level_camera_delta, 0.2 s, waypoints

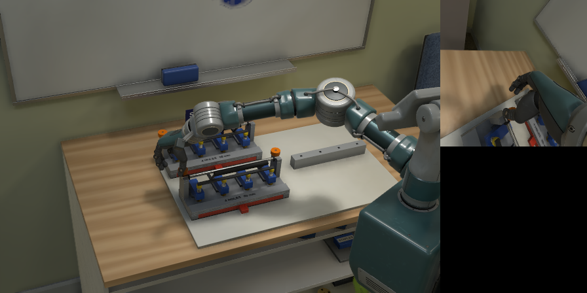R -90 1075 1328, 0 100 0, -86 0 52, 42, tips 17 15 125, 24 73 126, 7 73 125, -10 40 62, -22 40 56. Camera 1197, 3 60 80, 100 -4 0

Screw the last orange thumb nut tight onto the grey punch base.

R493501517500500500495t498506499i500500500m500500500r500500502l501500502
